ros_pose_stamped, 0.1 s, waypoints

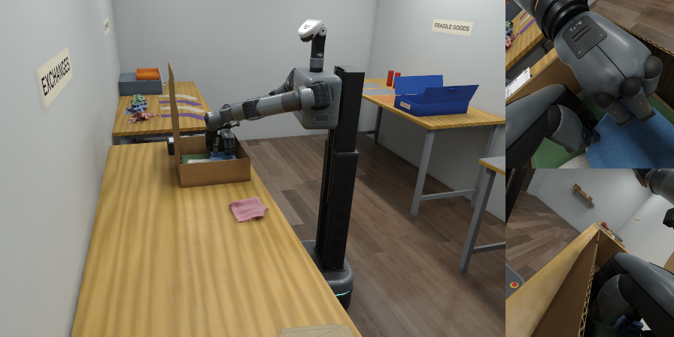R 441 -205 59, -4 28 -96, -14 95 28, 2, tips 13 31 123, 24 48 124, 6 53 126, -13 49 121. L 530 -193 61, -5 27 -96, -16 95 28, 4, tips 17 -35 124, 24 -55 125, 6 -55 125, -13 -48 121. Base. Camera 544 1791 860, -10 -91 -41, -99 11 1
right_pose: {position: {x: 0.4405, y: -0.2046, z: 0.0592}, orientation: {x: 0.071, y: -0.987, z: -0.143, w: 0.010}}
right_gripper: {position: 0.0023}
right_thumb: {thumb_x: 0.0133, thumb_y: 0.0314, thumb_z: 0.1231}
right_index: {index_x: 0.0235, index_y: 0.0476, index_z: 0.1239}
right_middle: {middle_x: 0.0056, middle_y: 0.0527, middle_z: 0.1258}
right_ring: {ring_x: -0.0128, ring_y: 0.0491, ring_z: 0.1210}
left_pose: {position: {x: 0.5301, y: -0.1934, z: 0.0606}, orientation: {x: 0.084, y: -0.987, z: -0.138, w: 0.015}}
left_gripper: {position: 0.0038}
left_thumb: {thumb_x: 0.0169, thumb_y: -0.0345, thumb_z: 0.1244}
left_index: {index_x: 0.0242, index_y: -0.0549, index_z: 0.1253}
left_middle: {middle_x: 0.0056, middle_y: -0.0547, middle_z: 0.1247}
left_ring: {ring_x: -0.0126, ring_y: -0.0479, ring_z: 0.1214}
base: {forward: 0.0000, left: 0.0000, turn_left: 0.000}

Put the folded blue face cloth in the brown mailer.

right_pose: {position: {x: 0.4403, y: -0.2066, z: 0.0552}, orientation: {x: 0.071, y: -0.990, z: -0.125, w: 0.010}}
right_gripper: {position: 0.0009}
right_thumb: {thumb_x: 0.0203, thumb_y: 0.0634, thumb_z: 0.1101}
right_index: {index_x: 0.0225, index_y: 0.0316, index_z: 0.1159}
right_middle: {middle_x: 0.0056, middle_y: 0.0417, middle_z: 0.1199}
right_ring: {ring_x: -0.0127, ring_y: 0.0461, ring_z: 0.1190}
left_pose: {position: {x: 0.5321, y: -0.1936, z: 0.0566}, orientation: {x: 0.084, y: -0.987, z: -0.139, w: 0.015}}
left_gripper: {position: 0.0000}
left_thumb: {thumb_x: 0.0209, thumb_y: -0.0685, thumb_z: 0.1084}
left_index: {index_x: 0.0222, index_y: -0.0358, index_z: 0.1163}
left_middle: {middle_x: 0.0056, middle_y: -0.0447, middle_z: 0.1197}
left_ring: {ring_x: -0.0126, ring_y: -0.0499, ring_z: 0.1213}
base: {forward: -0.0001, left: 0.0000, turn_left: 0.000}
